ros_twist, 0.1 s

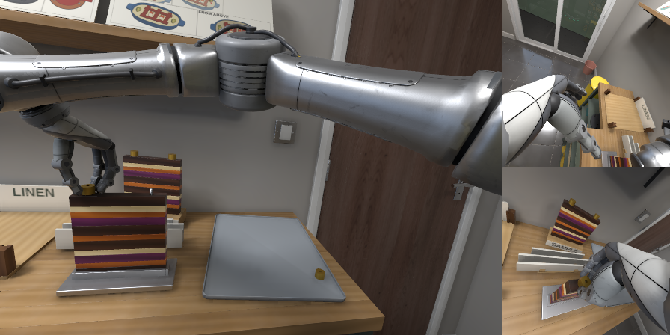R 742 -22 217, -1 0 -100, 32 -95 0, 19, tips 16 33 133, 25 68 135, 7 68 135, -11 63 131. L 575 232 370, 64 -49 -59, -36 -87 34, 104, tips 9 10 133, 25 -112 135, 7 -113 135, -11 -113 131. Base. Camera 195 90 386, 66 -72 -21, -72 -69 9

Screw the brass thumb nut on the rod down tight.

right_twist: {linear: {x: -0.001, y: -0.010, z: 0.004}, angular: {x: -0.04, y: 0.07, z: 2.01}}
right_gripper: {position: 0.022}
right_thumb: {thumb_x: -0.009, thumb_y: -0.018, thumb_z: -0.003}
right_index: {index_x: -0.001, index_y: 0.023, index_z: -0.010}
right_middle: {middle_x: 0.000, middle_y: 0.042, middle_z: -0.003}
right_ring: {ring_x: 0.000, ring_y: 0.028, ring_z: 0.000}
left_twist: {linear: {x: -0.002, y: -0.006, z: 0.002}, angular: {x: 0.00, y: 0.00, z: 0.00}}
left_gripper: {position: 0.104}
left_thumb: {thumb_x: 0.000, thumb_y: 0.000, thumb_z: 0.000}
left_index: {index_x: 0.000, index_y: 0.000, index_z: 0.000}
left_middle: {middle_x: 0.000, middle_y: 0.000, middle_z: 0.000}
left_ring: {ring_x: 0.000, ring_y: 0.000, ring_z: 0.000}
cmd_vel: {linear: {x: 0.000, y: 0.000}, angular: {z: 0.00}}
